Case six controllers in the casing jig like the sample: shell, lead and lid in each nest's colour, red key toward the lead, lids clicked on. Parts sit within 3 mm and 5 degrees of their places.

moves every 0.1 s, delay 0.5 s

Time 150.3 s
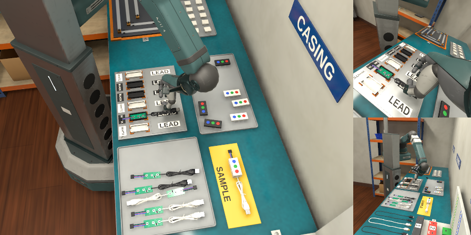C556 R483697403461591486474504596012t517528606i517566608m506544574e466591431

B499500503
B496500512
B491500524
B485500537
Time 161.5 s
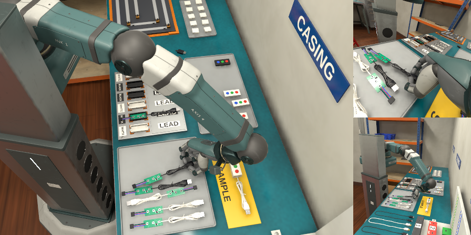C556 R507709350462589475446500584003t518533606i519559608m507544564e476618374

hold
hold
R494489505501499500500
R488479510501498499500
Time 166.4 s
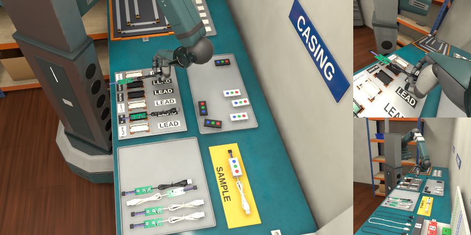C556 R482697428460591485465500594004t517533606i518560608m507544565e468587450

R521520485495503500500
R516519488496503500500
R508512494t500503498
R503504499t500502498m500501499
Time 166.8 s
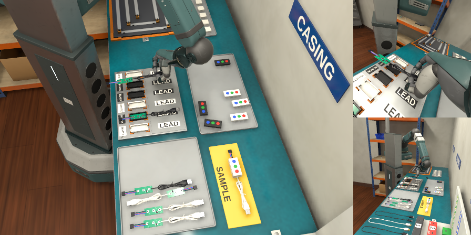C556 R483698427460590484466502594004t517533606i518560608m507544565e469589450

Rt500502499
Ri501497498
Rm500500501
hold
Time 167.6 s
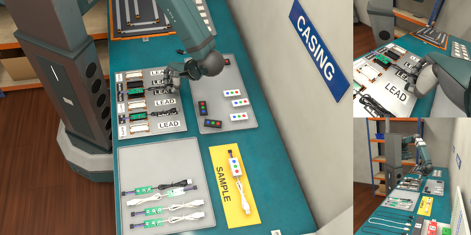C556 R491705422459589481469506595004t518533606i518560608m507545564e472599448

R500504500
R500504501
R500504501
R500503500
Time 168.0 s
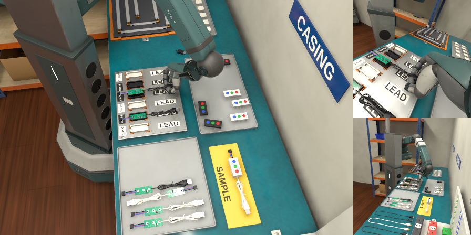C556 R490707422459589482469504595004t518533606i518560608m507545565e472602447

R500503500
hold
hold
hold
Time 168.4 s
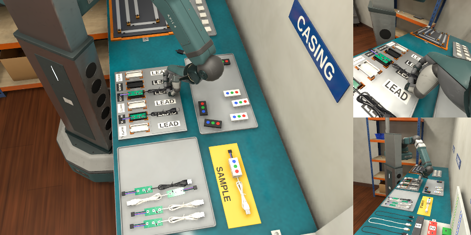C556 R490709422459589483468504595004t518533606i518560608m507545564e473603447

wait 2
R500496500
R500493500
R500495499
hold
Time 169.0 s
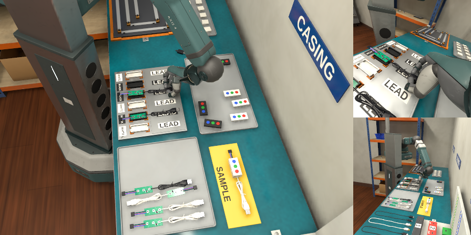C556 R490710422459590483468504595004t518533606i518560608m507545564e473604447

hold
hold
R500502500
R500503500
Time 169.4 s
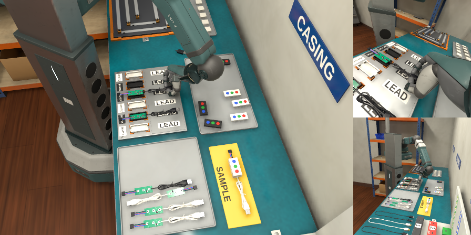C556 R490708422459590482468504595004t518533606i518560608m507545564e472603447

R500504500
R500503500
R500502500
hold
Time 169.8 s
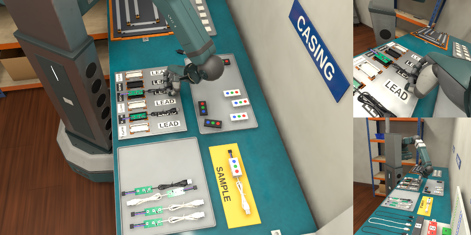C556 R490708421459590483468504595004t518533606i518560608m507545564e472603447

hold
hold
hold
R500497500
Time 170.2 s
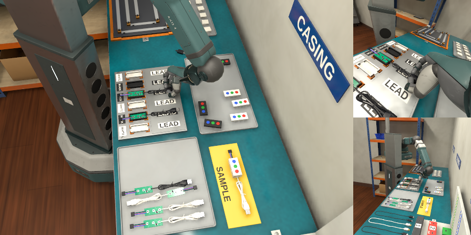C556 R490710421459590483468504595004t518533606i518560608m507545564e473604447

R500495500
R500493500
R500492500
hold
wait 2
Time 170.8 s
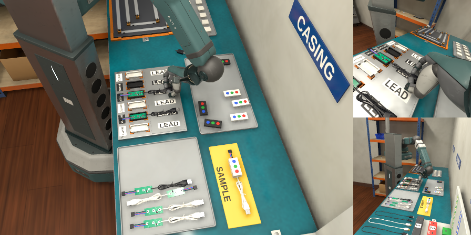C556 R490709421459590483468504595004t518533606i518560608m507545564e473603447

hold
hold
hold
hold
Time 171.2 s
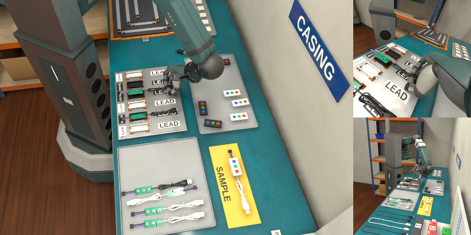C556 R490707421459590483468504595004t518533606i518560608m507545564e472602447

R499501501498500497500
R499503502496500495500
R499503501496500496500
R499503501
R500502500
R500502500
R500503500
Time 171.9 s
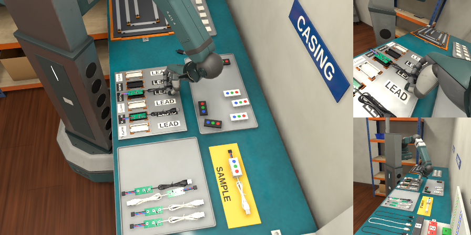C556 R490707422462590480468508595004t518533606i518560608m507545564e472599448

R500503499
hold
hold
hold
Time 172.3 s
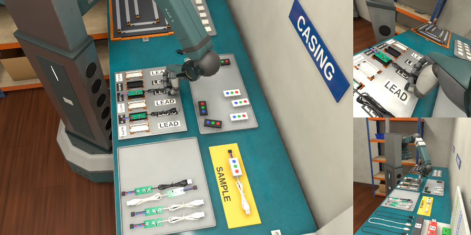C556 R490709422464591479469510594004t518533606i518560608m507545564e472599448

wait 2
R500497501t500503498i500497499
R500495501
R500496500501499500500
hold
Rt500501499m500500501
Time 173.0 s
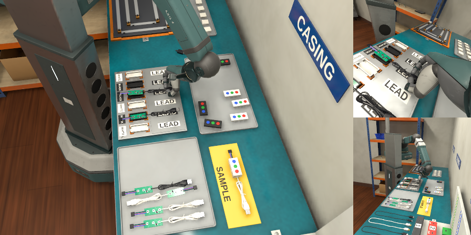C556 R490709422464591479469510594004t518533606i518559608m507545564e472599448

R500501500500499499500
hold
R500502500500500500500m500499501
R500503500
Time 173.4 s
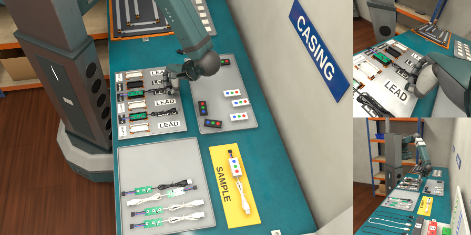C556 R490708422464591479468509594004t518534606i518560608m507545564e472598448

R500503500m500500501
Rm500500501
hold
hold
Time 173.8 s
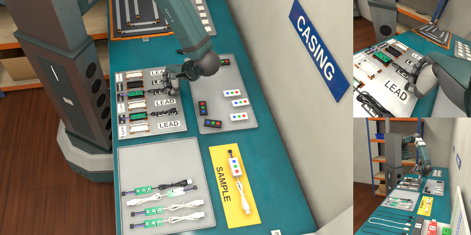C556 R490709422465591479467509594004t518534606i518560608m507545565e472599448

Rm500500501
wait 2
R500499500
R500498500
R501498500
R501499500499501500500
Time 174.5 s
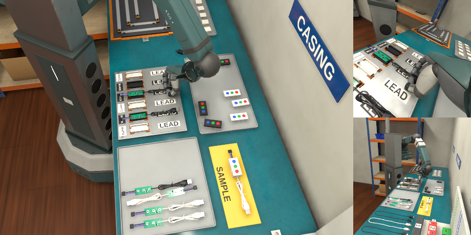C556 R490709422464591479467509594003t518534606i518560608m507544567e472599448

hold
R500499500499500499500
R500500500499500498500
R500501500498500498500
R499501501497500497500
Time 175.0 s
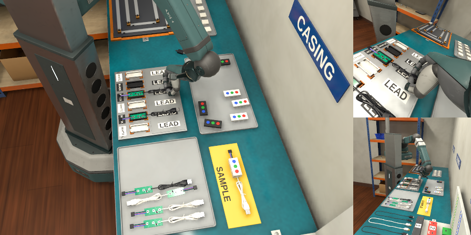C556 R490709422464591479468510594003t518534606i518560608m507544567e472599448

R500500501497500496500
hold
hold
hold
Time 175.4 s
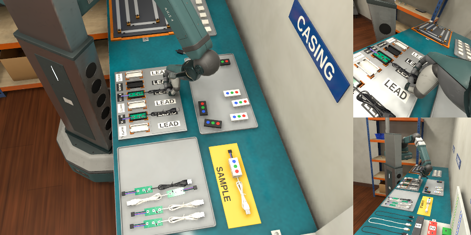C556 R491709422466591477468512594003t518534606i518560608m507544567e471597448

hold
R499500500
hold
R500500500
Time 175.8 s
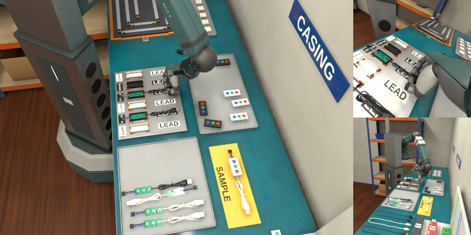C556 R491709422469592474469516594003t518534606i518560608m507544567e471595449

hold
Rt499500500i501498499
Rt499500500i500499500
Rt500499500i500501500
Rt500496501i499504500
Rt500494501i499506500
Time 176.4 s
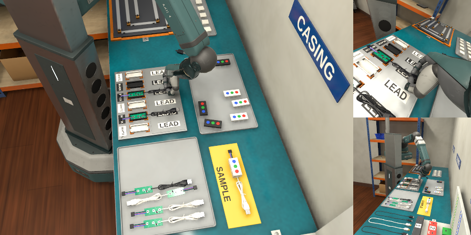C556 R491709422469592474469516594003t518534606i518560608m507544567e471595449

Rt500496500m500500501
Rm500500503
Ri500502499
hold
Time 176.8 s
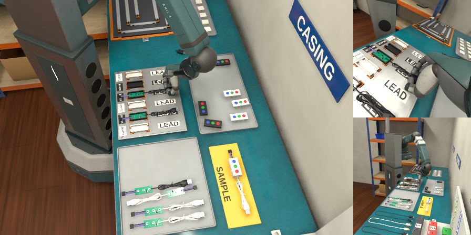C556 R491709422469592474469516594004t517533606i518560609m507544567e471595449

hold
Rm500499502
R500498500i500499500m500499503
R500495500m500500503
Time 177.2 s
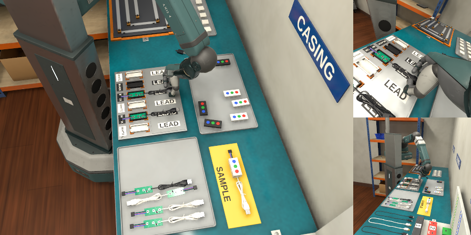C556 R491709422469592474469516594011t517528606i517565608m507544569e471595449

R500491500m500500502
R500489500
R500487500m500500501
R498484500
R490481499504501504500
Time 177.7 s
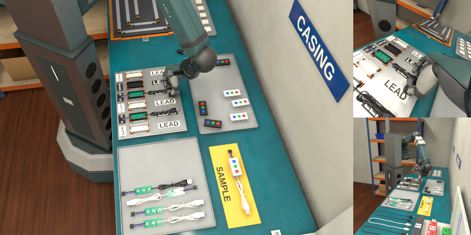C556 R491708422469592474469516594011t518528606i517566607m507543572e471594449

R481480498508503508500
R476487497509504509500
R475495498509503507500
R484500500506502504500
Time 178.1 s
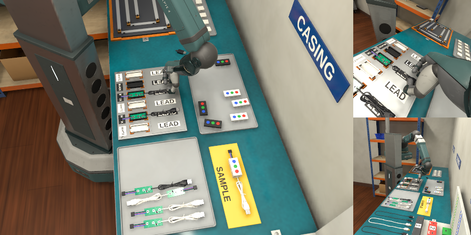C556 R491703422470592474469516594011t518528606i517566607m507543574e469589450

R495500501502501502500
hold
hold
hold
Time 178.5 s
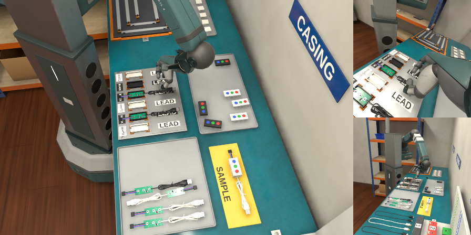C556 R482697421460590485472503596011t518528606i517566607m507543574e466590446

hold
B499500503
B495500512
B489500526
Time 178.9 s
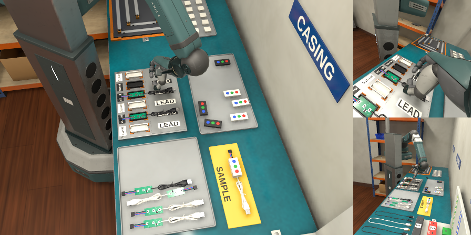C556 R479697421457590489473499596011t518528606i517566607m507543574e466591445

B483499540
R500500500 B478499551
B475499559
B472498566
R501500501 B470498573
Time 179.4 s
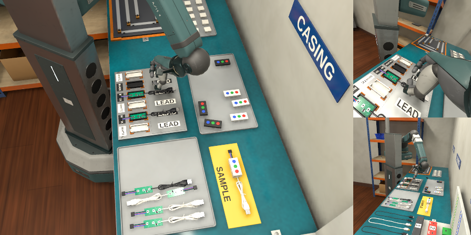C556 R480697422457590488470499595011t518528606i517566607m507543574e466591446

B469498574
R500500500500500500500 B469498573
B470498571
B472498565
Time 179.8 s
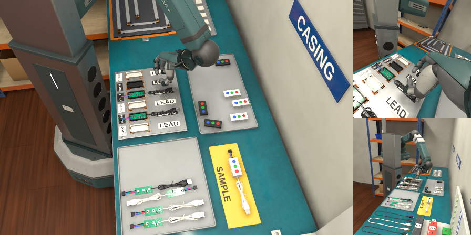C556 R486697426460590481455499589011t518528606i517566607m507543574e469591448

B476498557
B480499546
R500500500 B485499534
B491499522
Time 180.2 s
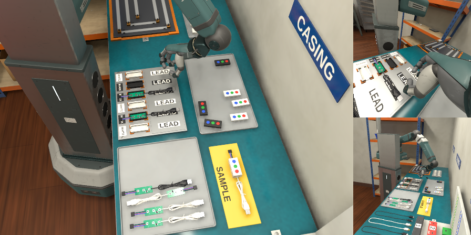C556 R492697434465590472436499577011t518528606i517566607m507543574e471591451

B496499509
R500500500 B493500497
B482500485
B468500474
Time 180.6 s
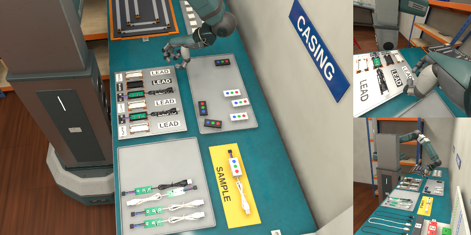C556 R496697440470590467425499566011t518528606i517566607m507543574e472591454

R500500496 B456501464
B447502456
R499500498 B441502453
B438503451
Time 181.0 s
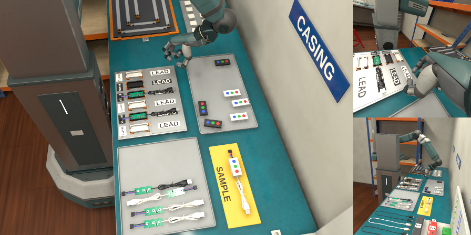C556 R497697437470589467424499565011t518528606i517566607m507543574e472591449

B438503450
B440503453
B447502459
B455502465
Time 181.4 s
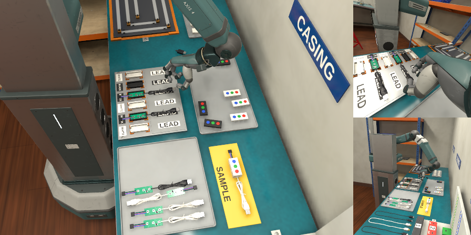C556 R496697408467590470431499572011t518528606i517566607m507543574e473591418

B467501474
B479501484
R501500503
hold
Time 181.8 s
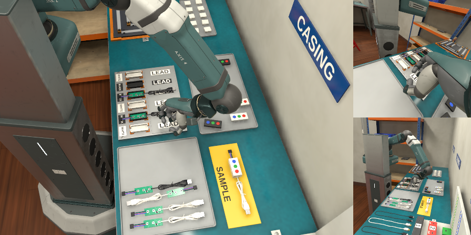C556 R490697367463590475442499582011t518528606i517566607m507543574e469591382

hold
hold
hold
hold
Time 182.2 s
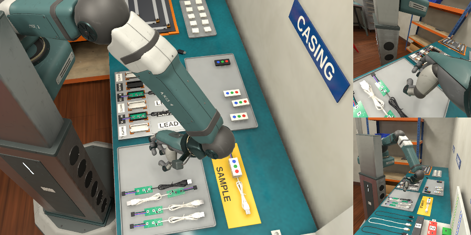C556 R485697347462590478448498585011t518528606i517566607m507543574e466591367

R501500500
R509500494
R518500488
R527500483500501500500
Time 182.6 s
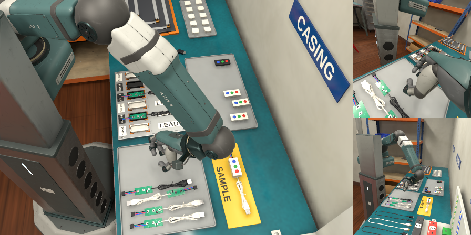C556 R485697348462590478448499585011t518528606i517566607m507543574e466591368

R532500481
R529500482
R522500486
R513500493
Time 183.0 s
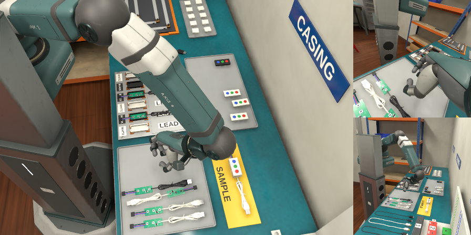C556 R488697347462590478448499585011t518528606i517566607m507543574e467595367

hold
hold
hold
hold
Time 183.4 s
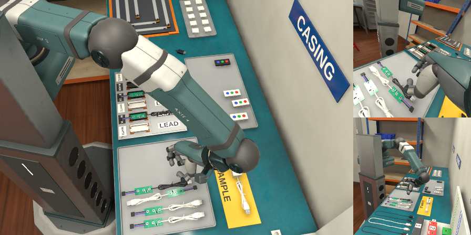C556 R500696339461590478449499586011t518528606i517566607m507543574e470610365

hold
hold
R500511499
R500522498500501500500
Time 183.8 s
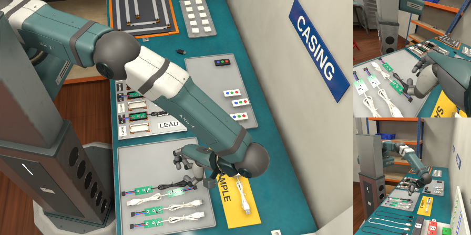C556 R502697338461590478448499586011t518528606i517566607m507543574e470612365

R500527497
R500526497
R500521498
R500514500
R500507501
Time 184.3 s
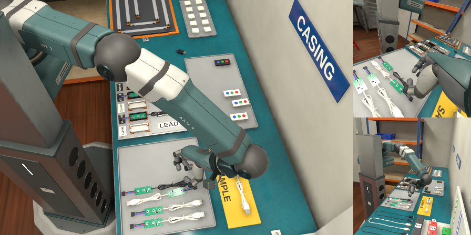C556 R502701338461590478449499586011t518528606i517566607m507543574e470616365

hold
R499500504499500500500
R498500507
R498501509499500501500
